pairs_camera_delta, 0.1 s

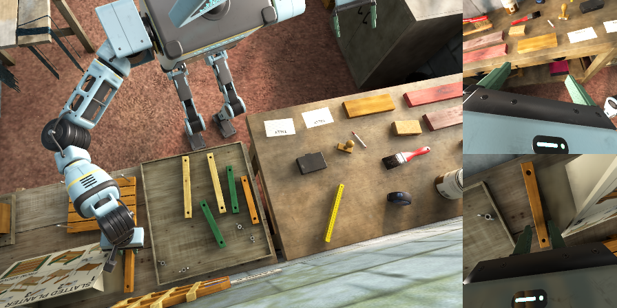R -324 304 852, -15 61 78, -98 1 -20, 33. L 458 -460 1003, 24 92 30, -93 14 33, 110. Base. Camera 964, 3 -33 -94

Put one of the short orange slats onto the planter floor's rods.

R: position x=-2 y=+5 z=+14 rotation rx=+0.0 ry=-0.2 rz=+0.0 | L: position x=+0 y=+0 z=+0 | base forward=+0 left=+0 turn_left=+0.0
